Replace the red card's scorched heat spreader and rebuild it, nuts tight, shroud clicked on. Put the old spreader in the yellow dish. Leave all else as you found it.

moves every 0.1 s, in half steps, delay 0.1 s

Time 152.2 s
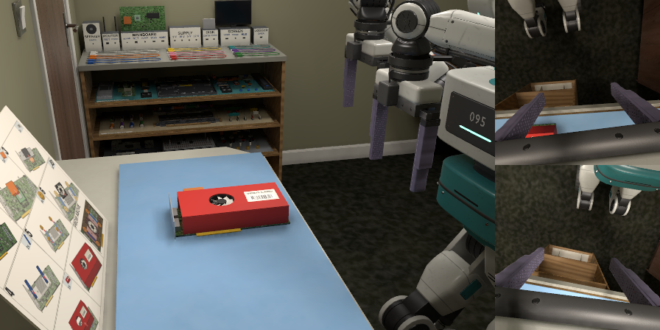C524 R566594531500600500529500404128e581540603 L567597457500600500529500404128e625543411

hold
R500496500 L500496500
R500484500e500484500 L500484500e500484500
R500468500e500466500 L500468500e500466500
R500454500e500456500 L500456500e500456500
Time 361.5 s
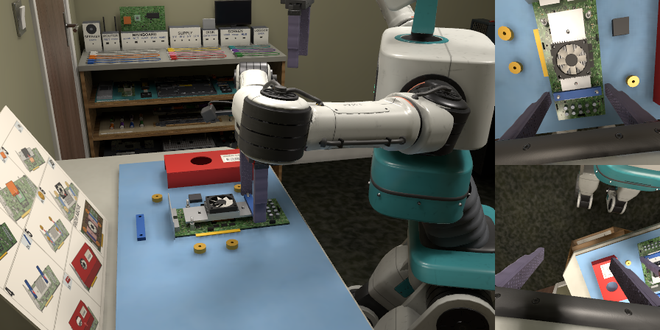C524 R531569558500600500474500403128e581515612 L503626479500600500477500597105e509555404

L500464500
L493462498e506478498
L479468495
L458480490
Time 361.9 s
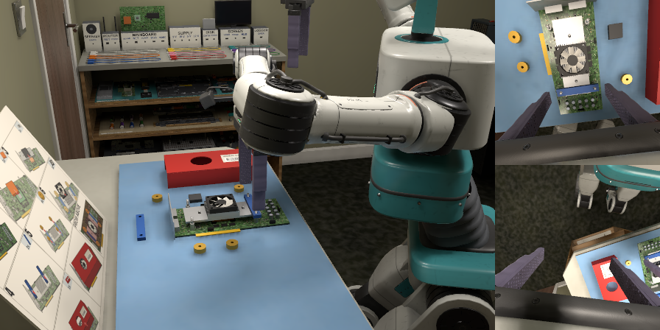C524 R531569558500600500474500403128e581515612 L501618479500600500477500597105e510551404

L437492486
L422500481
L413500480
L408500477
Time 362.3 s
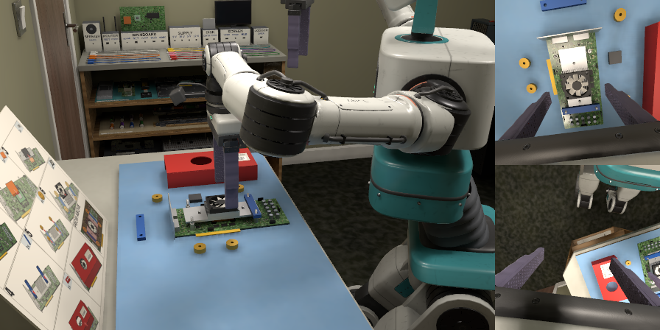C524 R531569558500600500474500403128e581515612 L485617475501600500477500597105e510553404

L408500477
L408502477499502503500
L406502478
L409500479e487494528
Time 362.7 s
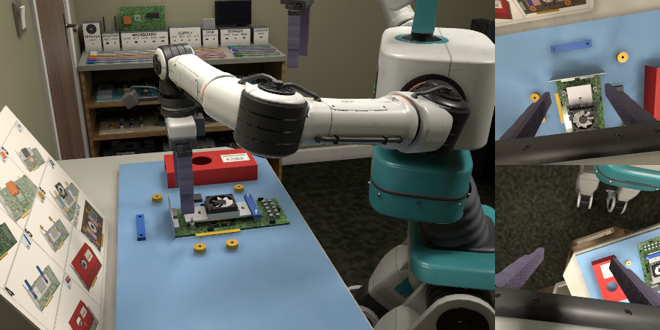C524 R531569558500600500474500403128e581515612 L464617469501600500478500598105e507554408

L416500481e485496534
L430504484
L451516489
L470518494
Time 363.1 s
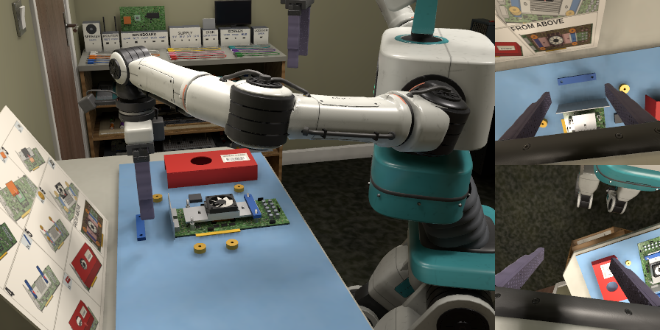C524 R531569558500600500474500403128e581515612 L449619466501600500478500598105e504555415

hold
hold
hold
L500500500
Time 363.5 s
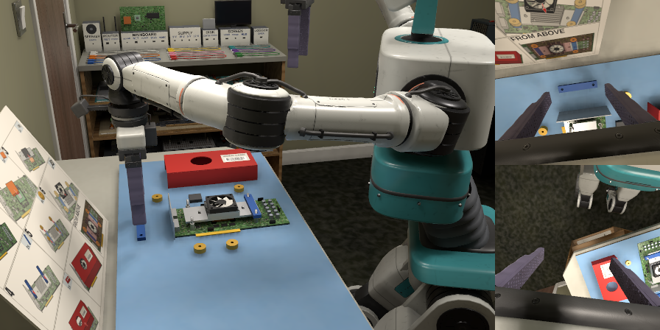C524 R531569558500600500474500403128e581515612 L448620465500600500478500598105e504555415

L500514500
L501536502
L501548502
L500542500
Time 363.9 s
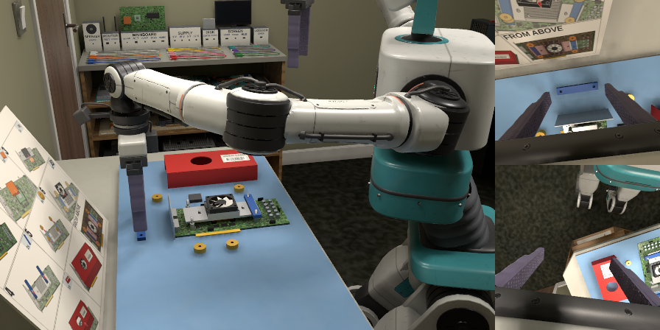C524 R531569558500600500474500403128e581515612 L448626466500600500478500598105e503558415

L500530500
L500518500
L500510500500498500472
L500506500
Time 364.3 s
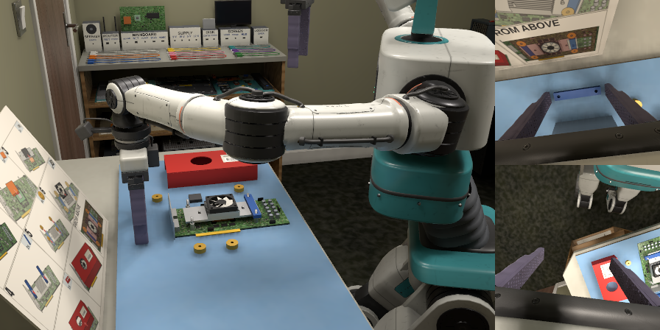C524 R531569558500600500474500403128e581515612 L448631465500600500477500597105e503560415

hold
hold
hold
hold
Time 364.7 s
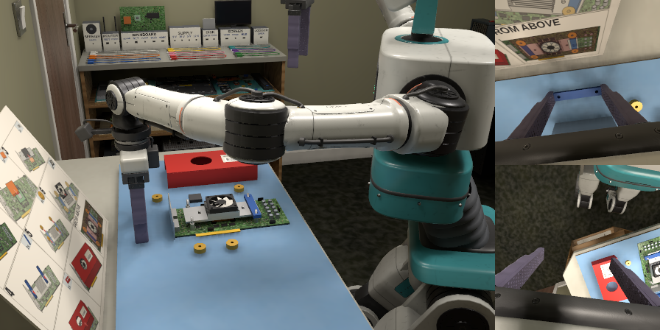C524 R531569558500600500474500403128e581515612 L448631466500600500477500597089e503560415

hold
hold
L500494500
L500484500
L501472502
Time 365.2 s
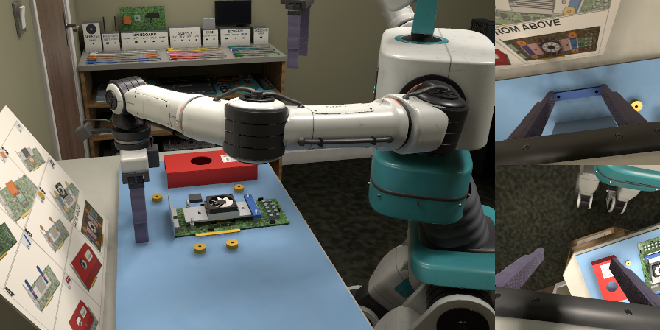C524 R531569558500600500474500403128e581515612 L448630465500600500477500597089e503559415

L501464502
L500456500
L502454499
L514460503
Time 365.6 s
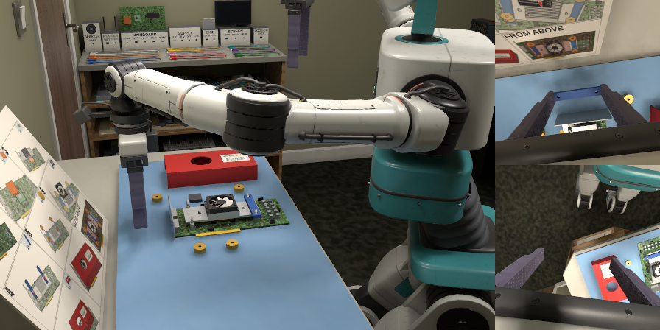C524 R531569558500600500474500403128e581515612 L448621466500600500477500597089e504556415

L528472506
L549486511
L568496517
L576500520
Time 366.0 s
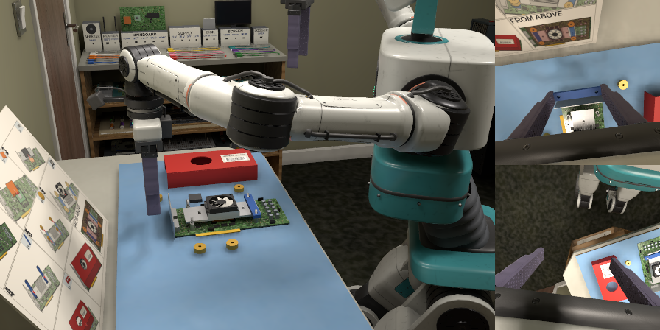C524 R531569558500600500474500403128e581515612 L458617468499600500477500597089e506554410

L574502519e514490475
L559510514
L540518508
L519516504
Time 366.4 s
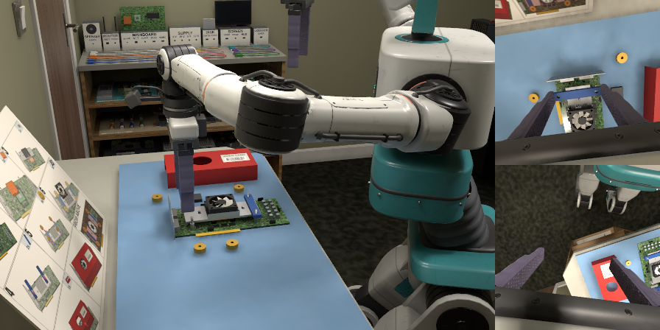C524 R531569558500600500474500403128e581515612 L471619471499600500477500597089e508553406

hold
hold
hold
L499512503
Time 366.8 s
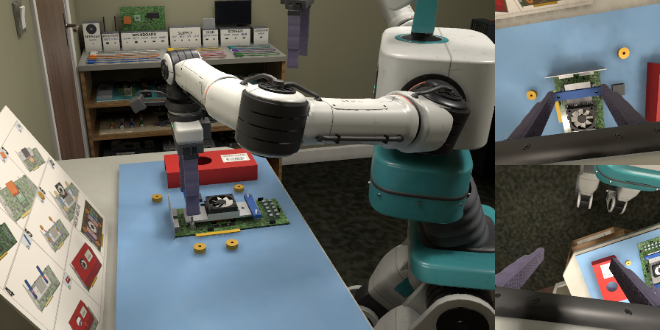C524 R531569558500600500474500403128e581515612 L472620472500600500477500597089e508554406

L499526503
L501528502
L501524502
L500518500
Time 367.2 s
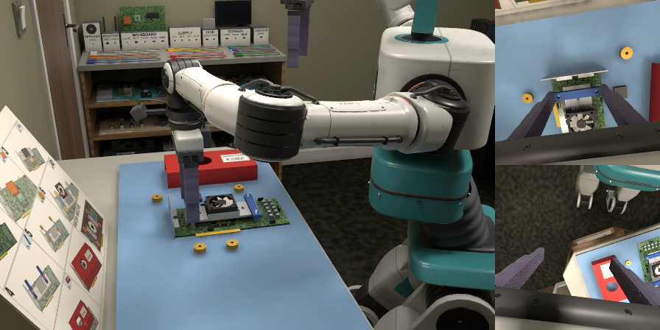C524 R531569558500600500474500403128e581515612 L472625472500600500477500597089e508556407

L500510500
L500504500
hold
hold
L500502500500500500516
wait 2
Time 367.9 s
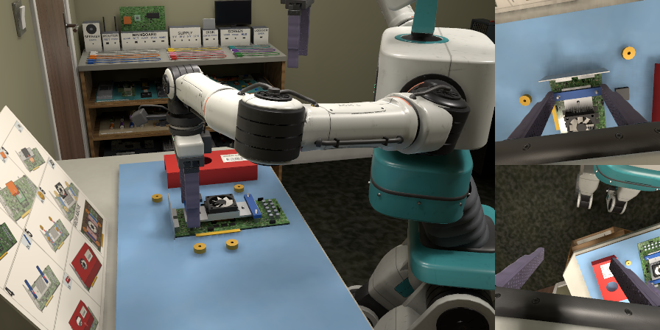C524 R531569558500600500474500403128e581515612 L472627472500600500477500597089e508556406

hold
hold
hold
L500494500
L500486500
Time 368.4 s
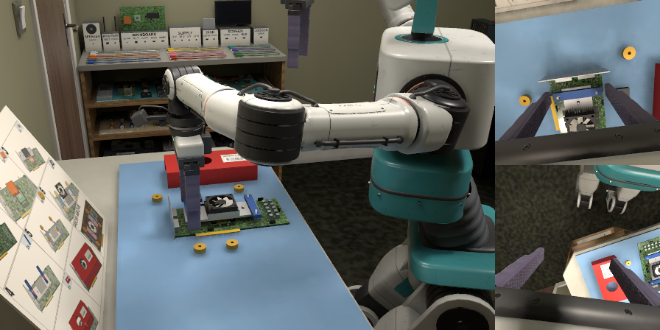C524 R531569558500600500474500403128e581515612 L472627472500600500477500597105e508556406

L500476500
L500466500
L501464491500490500460
L506470476500472500460
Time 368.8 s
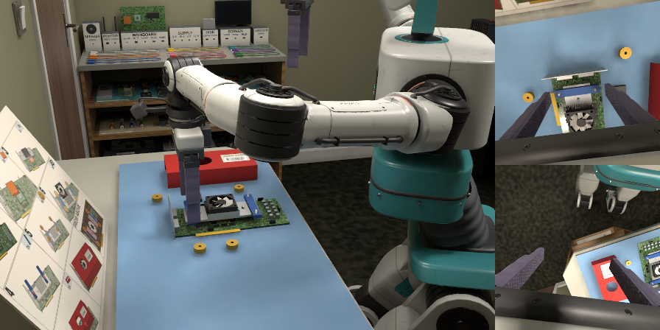C524 R531569558500600500474500403128e581515612 L472621472500600500476500597105e508554406

L511480457500446500460
L517490433500416500500
L522498417500400500460
L522500412500396500463e554504434
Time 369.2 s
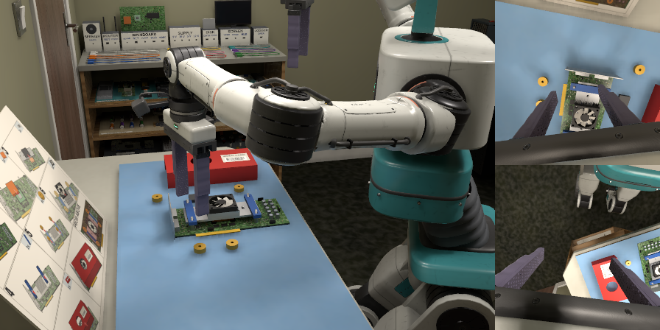C524 R531569558500600500474500403128e581515612 L475617460499600500432500574065e516554395

L519508426499408498500
L513516450499434498500
L508518469499462498500
L504510488499484498500
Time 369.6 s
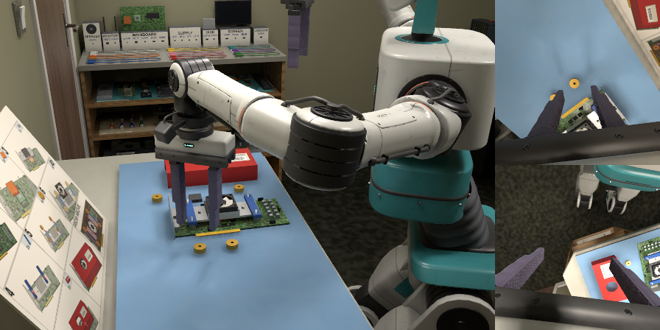C524 R531569558500600500474500403128e581515612 L479619446500600500403500522032e524557386

hold
hold
hold
hold
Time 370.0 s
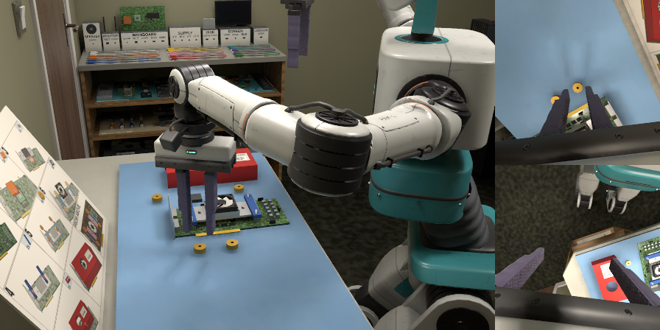C524 R531569558500600500474500403128e581515612 L479620446500600500402500519032e524557386

hold
L500522500
L500544500
L500544500
L498534501
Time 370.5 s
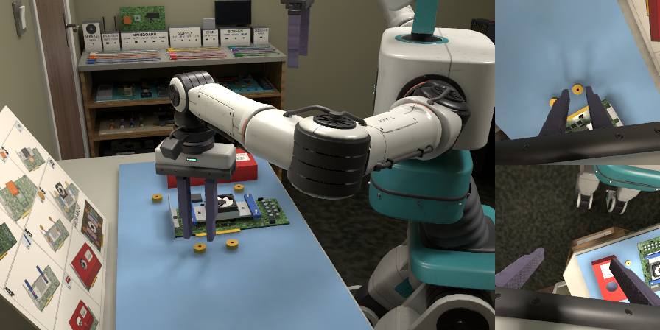C524 R531569558500600500474500403128e581515612 L479626446500600500402501519032e524559386

L498522501
L500514500501500502481
L500508500
hold
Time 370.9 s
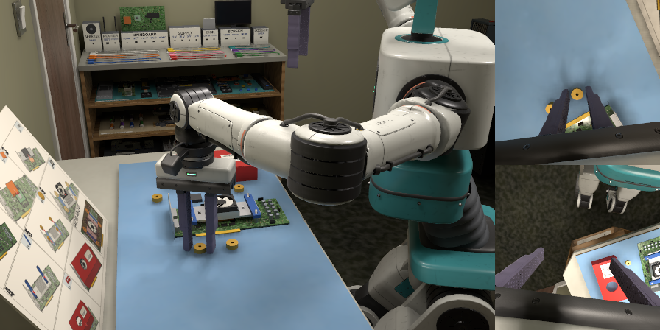C524 R531569558500600500474500403128e581515612 L479631446500600500402500519032e524560386

L500500500
hold
hold
hold
hold
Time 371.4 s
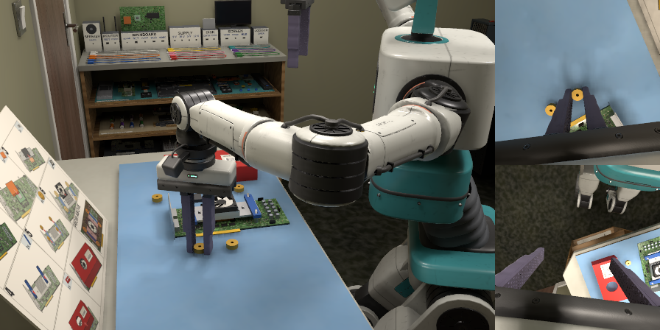C524 R531569558500600500474500403128e581515612 L479631446500600500402500519020e524560386

L500492500
L500484500
L500474500
L500464500
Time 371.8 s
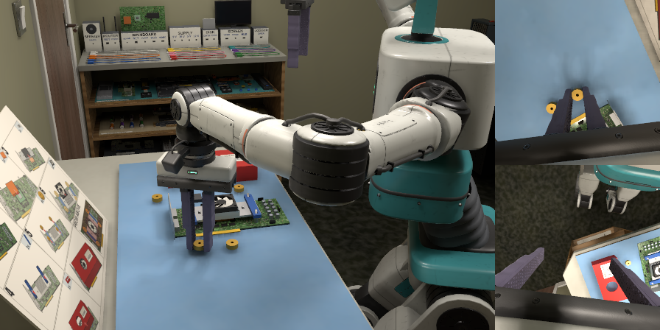C524 R531569558500600500474500403128e581515612 L479627446499600500402499519020e524559385

L500458500499500498500
L498456507499498498500
L489462534500488500500e478474526
L481474563500476500500
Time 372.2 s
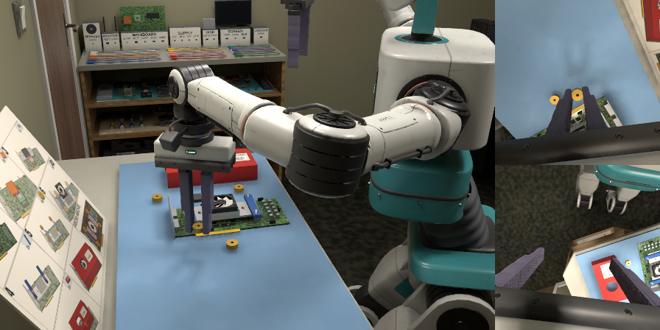C524 R531569558500600500474500403128e581515612 L478618449500600500401500515020e522555388

L479496579500470500500
L479516574500472500500
L487514545500484500500
hold
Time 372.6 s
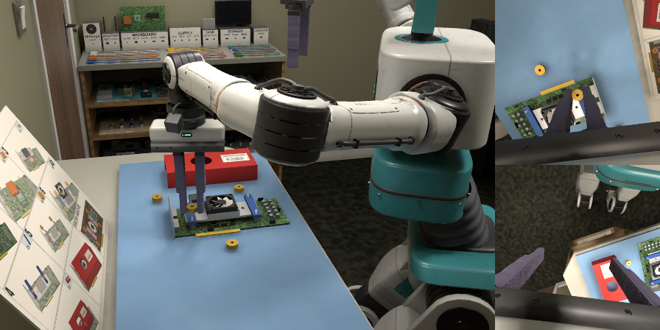C524 R531569558500600500474500403128e581515612 L474619463501600499400501496020e513553400

hold
L499500498503500501500
hold
hold
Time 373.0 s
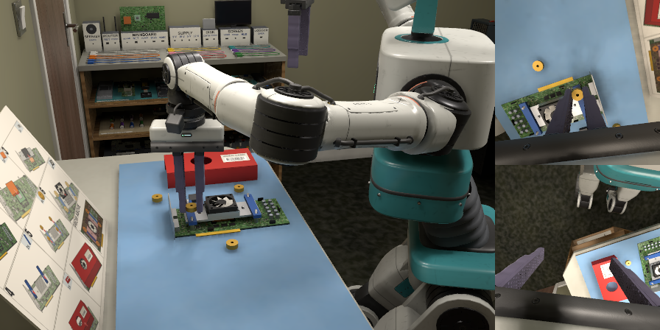C524 R531569558500600500474500403128e581515612 L474619463500600500400500496020e513553399

L500508500
L501518502
L501520502
L500516500
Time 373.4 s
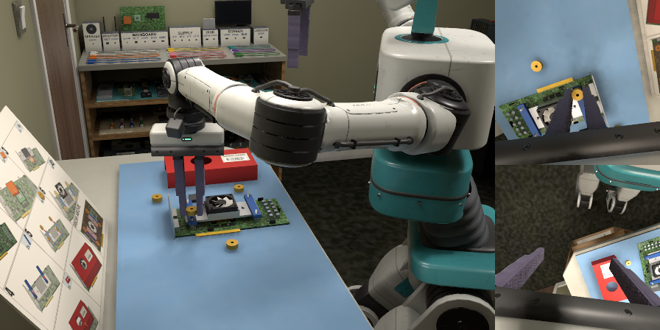C524 R531569558500600500474500403128e581515612 L474622463500600500400500496020e513554399

L500512500
L500508500500508500500
L500504500500546500500
L500504500500588500500
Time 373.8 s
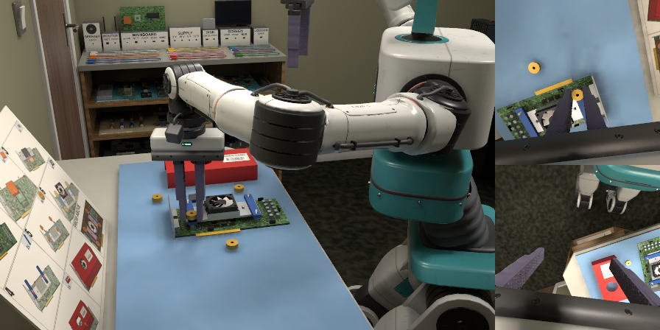C524 R531569558500600500474500403128e581515612 L474624463500600500401500511020e513555399

L500504500500608500500e500502500
L500504500500612500500
L500504500500612500500
L500504500500612500500
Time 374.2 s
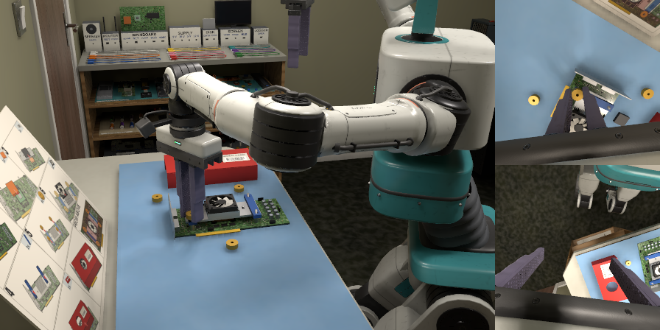C524 R531569558500600500474500403128e581515612 L474624463500600500441500581020e513556399

L500504500500614500500e500500500
L498504501500614500500
L498504501500612500500
L498504501500612500500
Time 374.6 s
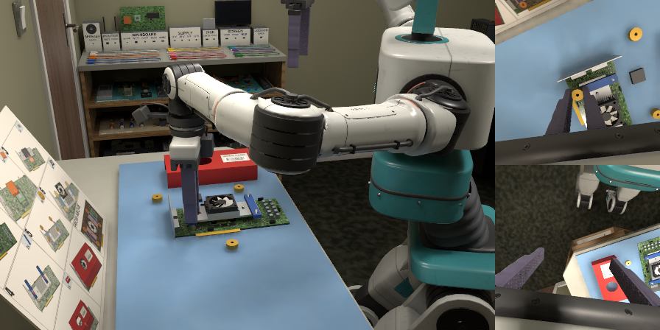C524 R531569558500600500474500403128e581515612 L474624463500600500522500598020e512557399

L498504501500612500500
L498504501500612500500
L498504501501612502500e500500500
L499504503501612502500
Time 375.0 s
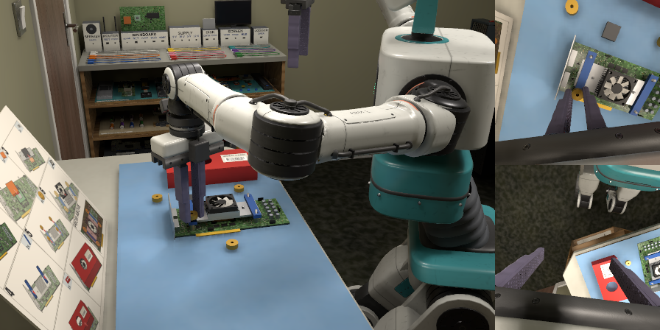C524 R531569558500600500474500403128e581515612 L474624463500600500588500548020e512558399

L499504503500612500500
L499504503500612500500
L501504502500614500500
L501504502500614500500e500502500
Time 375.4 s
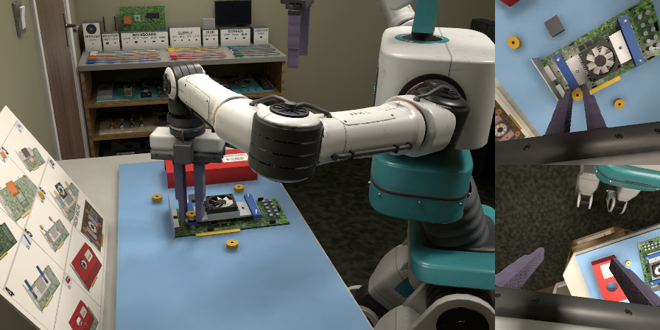C524 R531569558500600500474500403128e581515612 L473624463500600500594500466020e512559399

L501504502500612500500
L501504502500612500500
L501504502500612500500
L501504502500612500500e500500500
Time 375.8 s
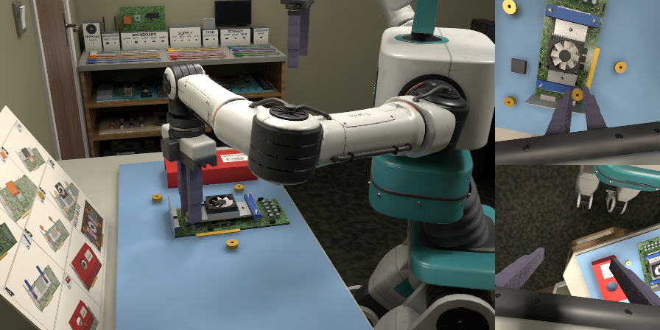C524 R531569558500600500474500403128e581515612 L473624463500600500537500407020e512560399

L501504502500612500500
L501504502500614500500
L501504502500614500500
L500504500500604500500
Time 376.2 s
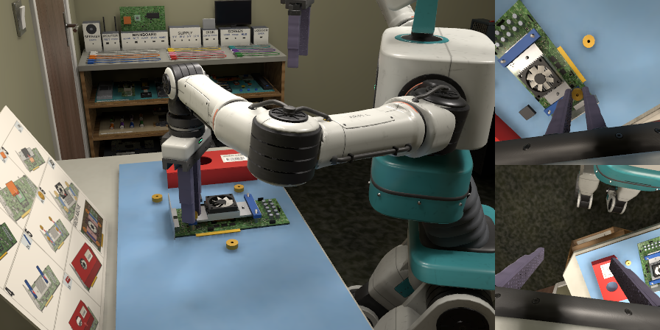C524 R531569558500600500474500403128e581515612 L473624463500600500454500411020e512560399

L500504500500564500500
L500504500500524500500
Le502492499
hold
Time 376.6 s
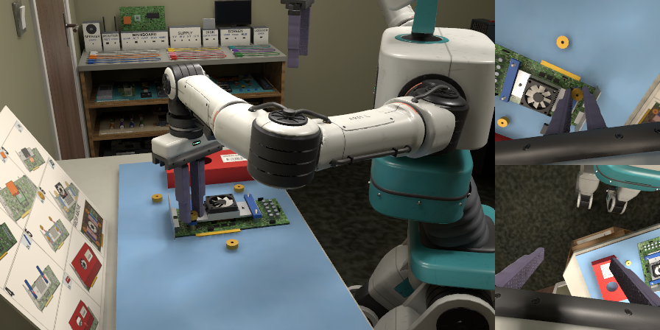C524 R531569558500600500474500403128e581515612 L473624463500600500431500428020e512560399

hold
L500504500500500500512
hold
hold
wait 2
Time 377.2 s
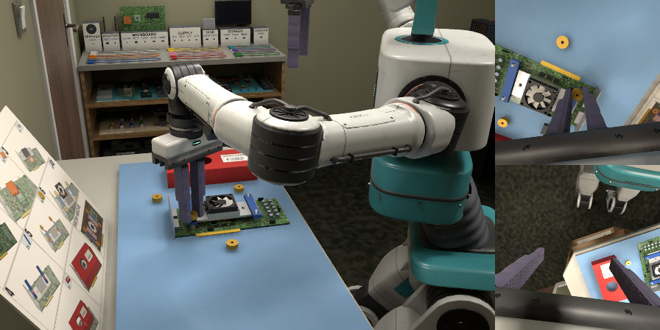C524 R531569558500600500474500403128e581515612 L473624463500600500431500428026e512560399

hold
L500500500500492500500
L500500500500452500500
L500500500500412500500
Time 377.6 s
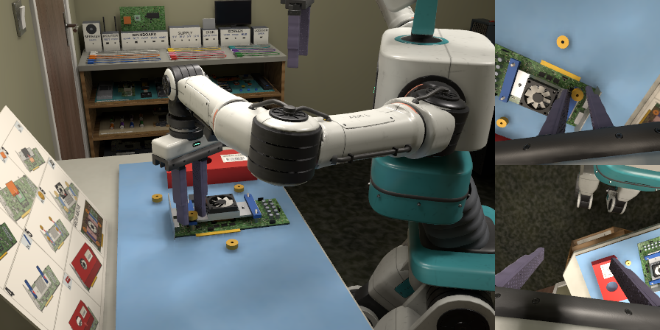C524 R531569558500600500474500403128e581515612 L473624463500600500436500423032e512560399

L500500500500394500500
L500500500500390500500
L500498500500390500500
L500498500500390500500e499490503
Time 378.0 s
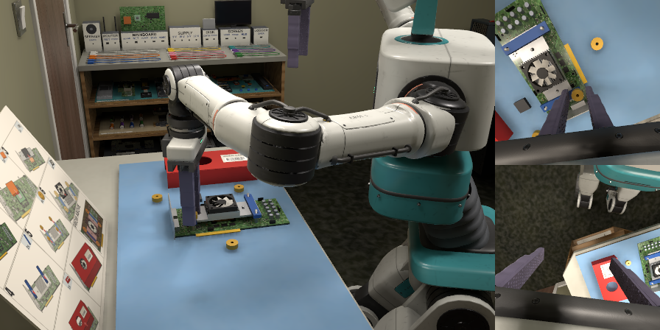C524 R531569558500600500474500403128e581515612 L473624463500600500511500401032e512560399

L500500500500388500500
L500500500500388500500
L500502500502390499500
L500500500500390500500
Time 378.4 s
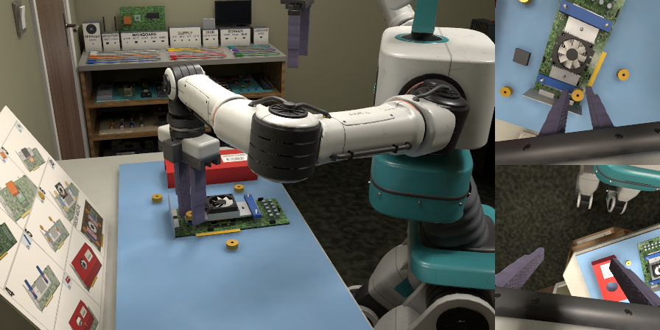C524 R531569558500600500474500403128e581515612 L473624463500600500582500443032e512559399

L502498499500390500500e502492499
L501498502501390502500
L500500500501390502500
L500500500500390500500
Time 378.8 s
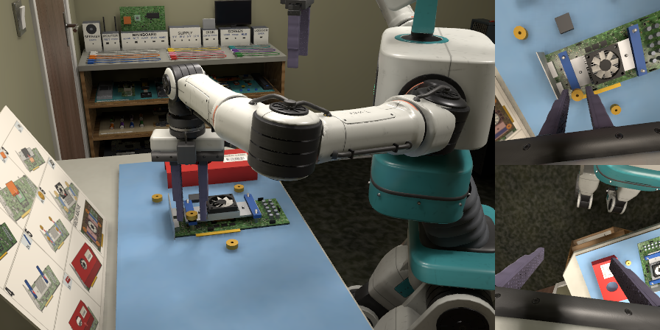C524 R531569558500600500474500403128e581515612 L474624463500600500597500523032e512558399

L500500500500390500500e502492499
L498500501500390500500
L500500500500390500500
L500498500500388500500
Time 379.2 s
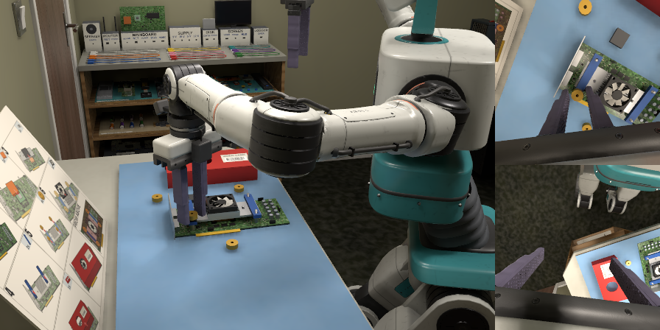C524 R531569558500600500474500403128e581515612 L473624463500600500547500588032e512557399

L500500500500388500500e503492497
L500500500500390500500
L500500500500390500500
L500500500500390500500
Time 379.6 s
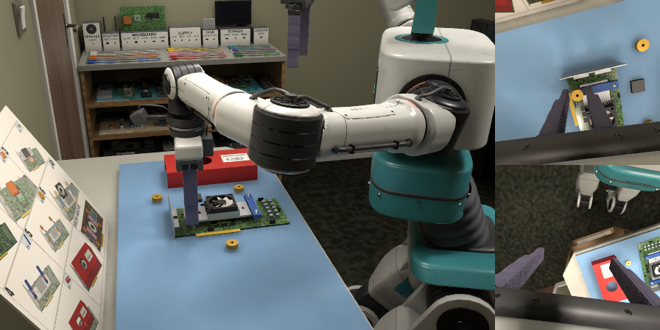C524 R531569558500600500474500403128e581515612 L474624463500600500465500594032e512556399

L500498500500390500500e502492499
L500498500500390500500
L500500500500390500500
L500500500500398500480
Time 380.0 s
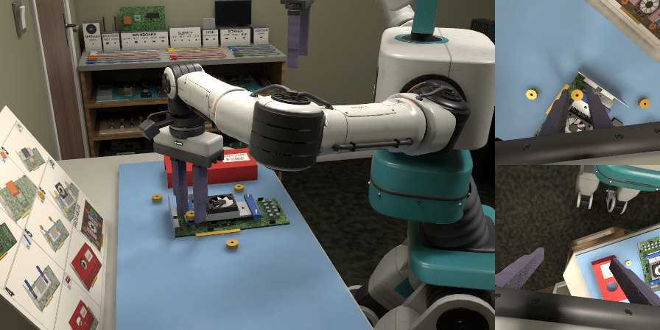C524 R531569558500600500474500403128e581515612 L473624463500600500407500536032e513555399

L500500500500436500500
L500500500500478500500
hold
hold
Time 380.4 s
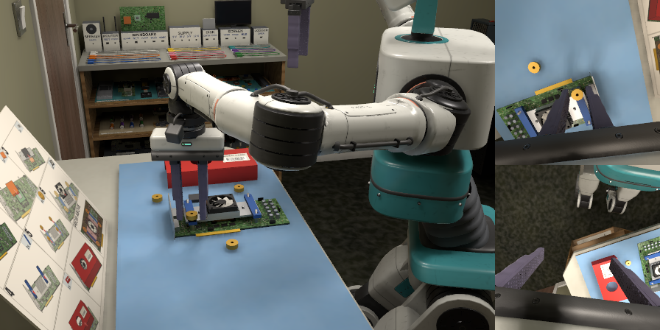C524 R531569558500600500474500403128e581515612 L473624463500600500400500498021e513555399

hold
hold
hold
L500500500500546500500e499498503
L500500500500594500500
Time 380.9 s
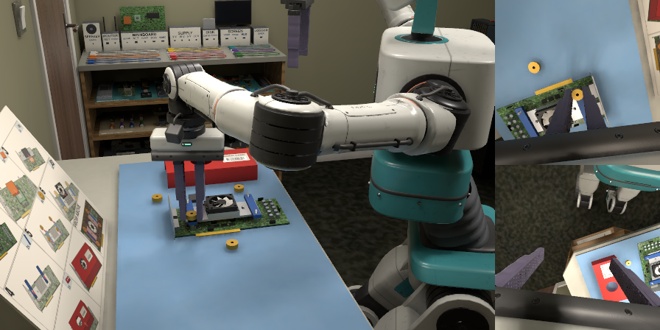C524 R531569558500600500474500403128e581515612 L474624463500600500401500512020e513555399

L500500500500610500500
L500500500500610500500
L500500500500610500500e500500500
L500500500500610500500
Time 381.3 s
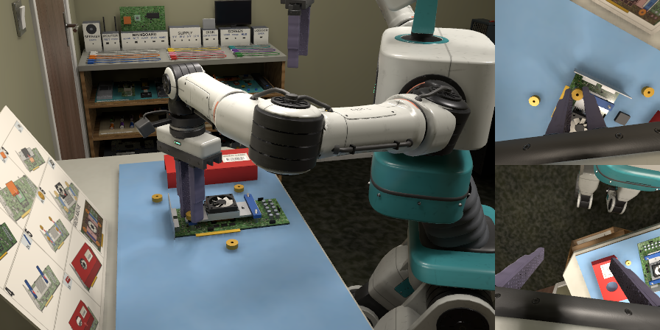C524 R531569558500600500474500403128e581515612 L474624463500600500443500582020e513556399

L498500501500610500500
L498500501500610500500
L498500501500612500500e500500500
L500500500501612502500
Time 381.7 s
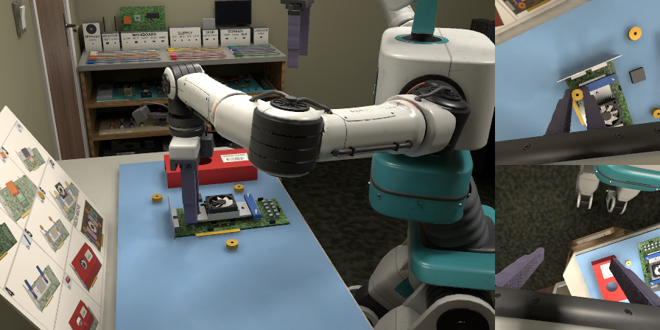C524 R531569558500600500474500403128e581515612 L474624463501600500524500597020e512557399

L498500501501610502500
L498500501500610500500
L499500503500610500500
L501500502500610500500e500498500
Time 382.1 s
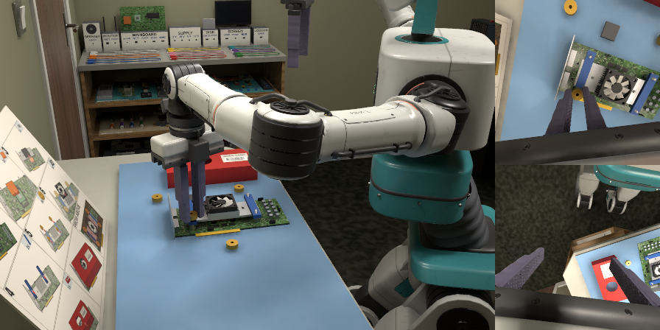C524 R531569558500600500474500403128e581515612 L473624463500600500588500547020e512558399

L501500502500610500500
L501500502500612500500
L501500502500612500500
L501500502500610500500
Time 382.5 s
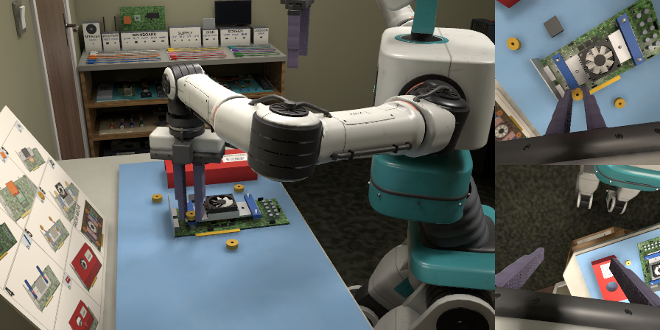C524 R531569558500600500474500403128e581515612 L473624463500600500594500465020e512559399

L501500502500610500500e500500500
L503500501500612500500
L503500501500612500500
L503500501500610500500
